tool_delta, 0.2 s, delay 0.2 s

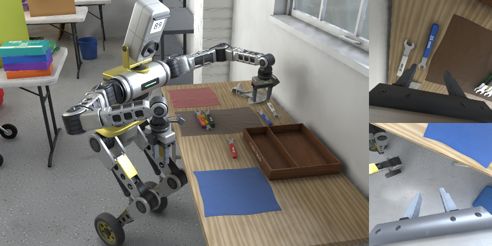R -89 735 1120, 0 100 0, 69 0 -72, 45. L 390 758 1708, -1 99 12, -96 2 -28, 68. Base. Camera 866, 0 47 89, 100 0 0

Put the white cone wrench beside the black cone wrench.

R500500500 L461438539501496520494 B500500500
